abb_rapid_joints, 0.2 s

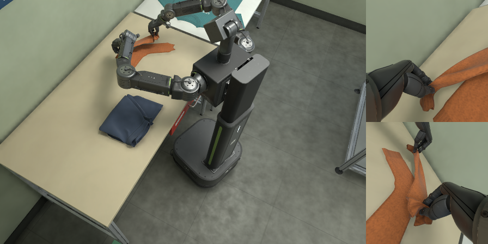R joints 104 24 -114 78 106 -36 1, 627 -29 900, 3 2 -100, 67 75 3, 0, tips 13 29 105, 18 41 105, 2 41 106, -10 39 103, -23 40 92. L joints 94 42 -97 87 57 -65 65, 654 214 903, 6 1 -100, -98 -18 -6, 1, tips 13 -28 105, 18 -42 105, 5 -42 106, -11 -38 103, -23 -40 92. Torso joints 619. Base. Camera -481 847 2158, 35 -39 -86, -69 -72 5
T_ROB_R: MoveAbsJ [104.2,23.9,-114.0,77.7,105.9,-36.5,1.3], vmax, fine, tool0;
T_ROB_R: g_MoveTo 0.0;
T_ROB_R: Set_thumb [12.7,28.8,105.1];
T_ROB_R: Set_index [18.2,40.8,105.1];
T_ROB_R: Set_middle [2.1,41.1,106.0];
T_ROB_R: Set_ring [-10.3,38.6,102.6];
T_ROB_R: Set_little [-23.3,39.8,91.8];
T_ROB_L: MoveAbsJ [94.4,41.7,-97.3,87.5,56.9,-65.1,65.4], vmax, fine, tool0;
T_ROB_L: g_MoveTo 1.1;
T_ROB_L: Set_thumb [12.9,-28.2,105.4];
T_ROB_L: Set_index [17.7,-42.0,105.5];
T_ROB_L: Set_middle [4.7,-41.7,106.1];
T_ROB_L: Set_ring [-10.7,-38.5,102.6];
T_ROB_L: Set_little [-22.8,-39.7,92.0];
Set_torso [619.3];
Set_base [0.0,0.0,0.0];

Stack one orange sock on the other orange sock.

T_ROB_R: MoveAbsJ [106.5,27.1,-116.5,86.0,103.1,-34.2,5.5], vmax, fine, tool0;
T_ROB_R: Set_thumb [17.4,65.0,85.8];
T_ROB_R: Set_index [14.8,21.3,95.2];
T_ROB_R: Set_middle [4.6,30.3,100.3];
T_ROB_R: Set_ring [-10.3,38.8,102.4];
T_ROB_R: Set_little [-23.6,39.8,91.7];
T_ROB_L: MoveAbsJ [94.3,45.4,-97.6,96.6,54.5,-68.9,71.6], vmax, fine, tool0;
T_ROB_L: g_MoveTo 0.0;
T_ROB_L: Set_thumb [17.7,-65.4,85.6];
T_ROB_L: Set_index [15.8,-22.0,95.7];
T_ROB_L: Set_middle [4.1,-30.7,100.0];
T_ROB_L: Set_ring [-10.7,-38.4,102.5];
T_ROB_L: Set_little [-22.7,-39.6,92.1];
Set_base [-0.1,0.0,0.0];
